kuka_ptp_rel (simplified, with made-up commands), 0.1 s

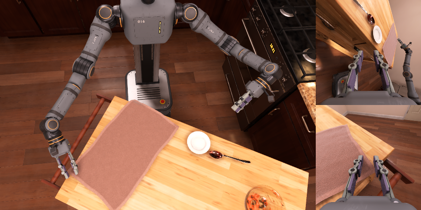R joints 66 26 29 55 -55 -51, 810 -414 943, 81 28 -52, 30 -95 -5, 30. L joints 38 52 75 95 -90 14, 599 388 1016, 47 -67 -57, 3 -64 77, 30. Torso joints 618. Camera 1002 -78 1948, -44 8 -90, 11 99 3

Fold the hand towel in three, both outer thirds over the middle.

R: PTP_REL {A1 0.34, A2 -0.08, A3 -0.72, A4 0.07, A5 0.24, A6 -0.41}
